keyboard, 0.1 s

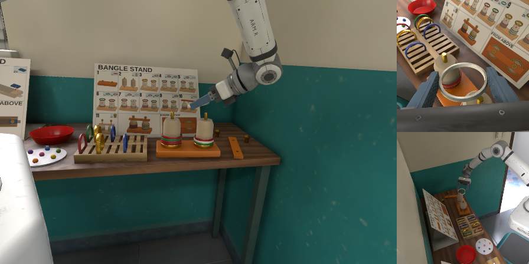R 12 124 671, -75 53 38, 40 -8 91, 67. Base. Camera 302, 2 32 95, 100 -7 0

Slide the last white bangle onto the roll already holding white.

> d9 f2 w3 e1 j3 x4
